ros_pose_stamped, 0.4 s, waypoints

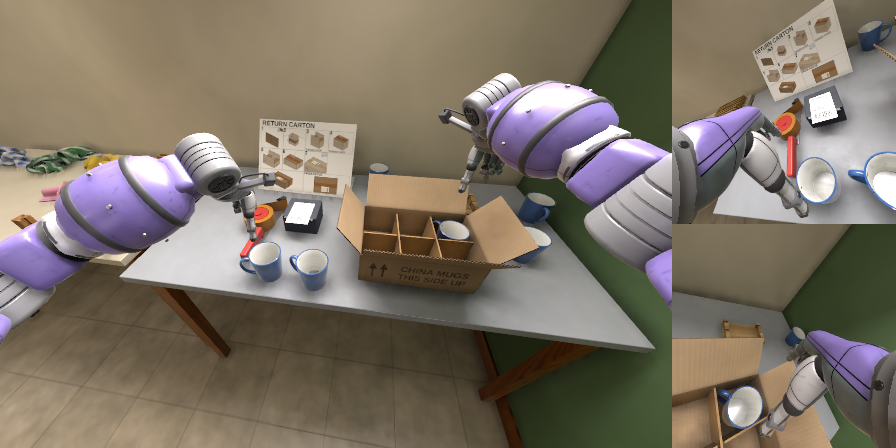R 710 -278 1044, -4 -3 -100, 67 -74 0, 67, tips 15 -9 124, 15 103 125, 6 44 74, -10 40 66. L 548 264 990, 0 0 -100, -93 -37 0, 70, tips 15 12 123, 16 -103 125, 6 -43 75, -10 -40 66. Base. Head 7 41. Camera 163 11 1340, 75 10 -66, 13 -99 0
right_pose: {position: {x: 0.7100, y: -0.2782, z: 1.0435}, orientation: {x: 0.932, y: 0.362, z: -0.027, w: 0.008}}
right_gripper: {position: 0.0674}
right_thumb: {thumb_x: 0.0152, thumb_y: -0.0090, thumb_z: 0.1240}
right_index: {index_x: 0.0153, index_y: 0.1028, index_z: 0.1247}
right_middle: {middle_x: 0.0063, middle_y: 0.0438, middle_z: 0.0742}
right_ring: {ring_x: -0.0100, ring_y: 0.0402, ring_z: 0.0657}
left_pose: {position: {x: 0.5480, y: 0.2639, z: 0.9905}, orientation: {x: 0.829, y: -0.559, z: 0.001, w: 0.001}}
left_gripper: {position: 0.0702}
left_thumb: {thumb_x: 0.0152, thumb_y: 0.0119, thumb_z: 0.1231}
left_index: {index_x: 0.0157, index_y: -0.1034, index_z: 0.1245}
left_middle: {middle_x: 0.0063, middle_y: -0.0431, middle_z: 0.0745}
left_ring: {ring_x: -0.0098, ring_y: -0.0397, ring_z: 0.0663}
base: {forward: 0.0000, left: 0.0000, turn_left: 0.000}
head: {pan: 0.131, tilt: 0.720}

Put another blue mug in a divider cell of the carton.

right_pose: {position: {x: 0.7099, y: -0.2783, z: 1.0435}, orientation: {x: 0.932, y: 0.362, z: -0.027, w: 0.008}}
right_gripper: {position: 0.0668}
right_thumb: {thumb_x: 0.0152, thumb_y: -0.0093, thumb_z: 0.1243}
right_index: {index_x: 0.0153, index_y: 0.1032, index_z: 0.1242}
right_middle: {middle_x: 0.0063, middle_y: 0.0440, middle_z: 0.0737}
right_ring: {ring_x: -0.0102, ring_y: 0.0402, ring_z: 0.0652}
left_pose: {position: {x: 0.5482, y: 0.2622, z: 0.8706}, orientation: {x: 0.837, y: -0.547, z: 0.001, w: 0.004}}
left_gripper: {position: 0.0713}
left_thumb: {thumb_x: 0.0153, thumb_y: 0.0119, thumb_z: 0.1231}
left_index: {index_x: 0.0165, index_y: -0.1054, index_z: 0.1243}
left_middle: {middle_x: 0.0061, middle_y: -0.0428, middle_z: 0.0746}
left_ring: {ring_x: -0.0098, ring_y: -0.0397, ring_z: 0.0662}
base: {forward: -0.0001, left: 0.0001, turn_left: 0.000}
